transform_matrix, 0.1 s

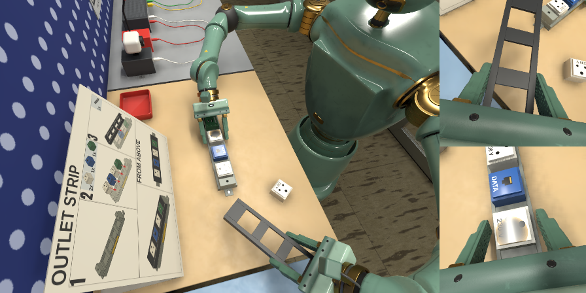R 626 -25 27, 16 71 -69, 98 -22 0, 63. L 639 353 100, 31 -67 -67, -91 -42 0, 57. Base. Camera 798 349 611, -24 -49 -84, -90 43 1
right matrix: 0.150 0.976 0.160 0.626 0.669 -0.219 0.710 -0.025 0.728 0.000 -0.686 0.027; gripper: 0.063
left matrix: 0.284 -0.908 0.308 0.639 -0.608 -0.420 -0.674 0.353 0.742 0.004 -0.671 0.100; gripper: 0.057
base: 0.000 0.000 0.000

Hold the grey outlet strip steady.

right matrix: 0.149 0.976 0.159 0.625 0.669 -0.218 0.710 -0.027 0.728 0.000 -0.686 0.031; gripper: 0.073
left matrix: 0.284 -0.908 0.309 0.639 -0.607 -0.420 -0.675 0.353 0.742 0.004 -0.671 0.100; gripper: 0.047
